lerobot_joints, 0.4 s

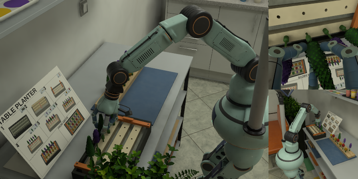R joints -38 40 80 2 38 -19, 509 426 144, 20 25 -95, 54 78 32, 30, tips 0 -22 146, 21 11 146, -19 11 146. Torso joints 309. Base. Camera 80 1215 981, 28 -76 -59, -94 -34 0
{"j1.pos": -38.2, "j2.pos": 40.4, "j3.pos": 80.0, "j4.pos": 1.7, "j5.pos": 37.6, "j6.pos": -19.0, "grip.pos": 21, "thumb_x.pos": 0.0, "thumb_y.pos": -22.5, "thumb_z.pos": 146.4, "index_x.pos": 21.1, "index_y.pos": 11.4, "index_z.pos": 146.2, "middle_x.pos": -19.3, "middle_y.pos": 11.4, "middle_z.pos": 146.4, "t1.pos": 309.0, "forward.pos": 0.0, "left.pos": 0.0, "turn_left.pos": 0.0}

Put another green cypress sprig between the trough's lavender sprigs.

{"j1.pos": -38.1, "j2.pos": 42.0, "j3.pos": 80.8, "j4.pos": 1.9, "j5.pos": 35.2, "j6.pos": -19.3, "grip.pos": 11, "thumb_x.pos": 0.0, "thumb_y.pos": -18.0, "thumb_z.pos": 144.9, "index_x.pos": 15.6, "index_y.pos": 8.9, "index_z.pos": 144.2, "middle_x.pos": -13.7, "middle_y.pos": 8.3, "middle_z.pos": 144.4, "t1.pos": 309.0, "forward.pos": 0.0, "left.pos": 0.0, "turn_left.pos": 0.0}
